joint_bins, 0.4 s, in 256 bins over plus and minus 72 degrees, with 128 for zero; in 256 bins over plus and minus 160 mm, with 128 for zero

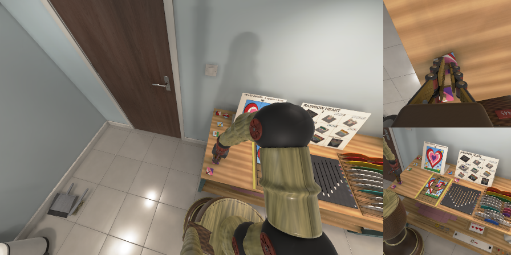R joints -25 9 44 109 1 19 28, 403 172 22, -1 0 -100, -8 -100 0, 10. Torso joints 257. Base. Camera 42 220 905, 52 20 -83, 36 -93 0

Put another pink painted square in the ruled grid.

129 126 127 129 128 130 127 0 128 128 128 128
